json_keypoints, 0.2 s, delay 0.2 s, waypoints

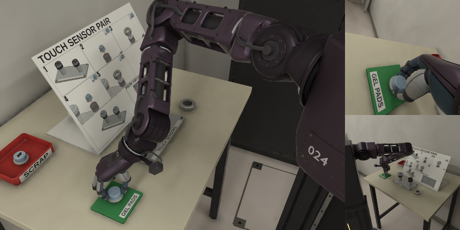R 348 -334 29, 0 0 -100, 94 -35 0, 24, tips 13 21 104, 20 57 105, 5 58 105, -9 34 55, -18 33 50. Base. Camera 497 113 630, -44 -63 -63, -82 57 0
{"arm": {"points": [348.0, -334.1, 149.4, 327.3, -326.7, 29.4, 368.3, -342.2, 29.3], "thumb": [12.9, 21.2, 103.9], "index": [20.0, 57.5, 104.8], "middle": [5.4, 57.6, 105.1], "ring": [-8.5, 33.7, 55.1], "little": [-17.7, 32.8, 49.8]}, "base": [0.0, 0.0, 0.000]}

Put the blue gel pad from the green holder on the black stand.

{"arm": {"points": [344.1, -335.8, 166.0, 330.9, -331.2, 46.0, 356.8, -341.1, 45.9], "thumb": [14.3, 33.6, 100.0], "index": [19.4, 51.3, 103.3], "middle": [5.4, 52.4, 102.6], "ring": [-8.5, 33.7, 52.0], "little": [-16.9, 32.9, 46.7]}, "base": [-0.1, 0.0, 0.000]}
